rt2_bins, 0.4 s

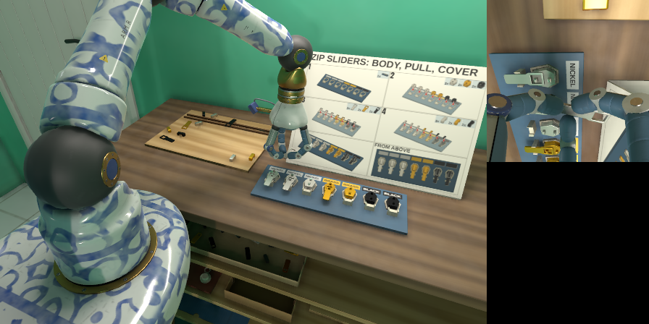R 479 -179 56, -9 1 -100, 85 -52 -8, 13, tips 0 -14 131, 13 6 132, -13 8 133. Base. Camera -166 -344 496, 76 33 -57, 39 -92 -2

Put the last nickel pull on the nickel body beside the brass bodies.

0 80 82 123 137 131 204 255 128 128 128 128 128 128 128 128 128 128 128 128
